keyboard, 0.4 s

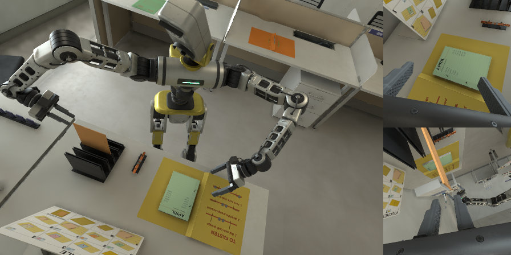R -367 759 527, 87 44 -23, 33 -17 93, 24. L 241 828 330, -71 68 -18, 9 33 94, 110. Base. Camera 1064, 14 80 58, 98 -17 0

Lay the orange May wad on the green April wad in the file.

R> a29 f51 w17 k8 q1 j1
